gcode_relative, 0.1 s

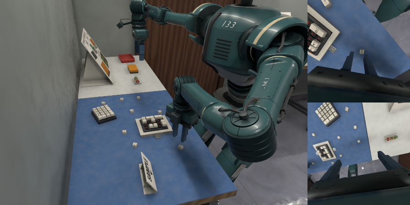R 352 -283 247, 0 0 -100, -1 -100 0, 110. L 281 124 53, 0 -1 -100, -50 87 0, 30. Base. Camera 536 677 540, -23 -84 -50, -97 25 3

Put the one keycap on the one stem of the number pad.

T2 G91 G1 X-0.8 Y1.4 Z-5.6 A0.0 B0.1 C1.3 S30.0
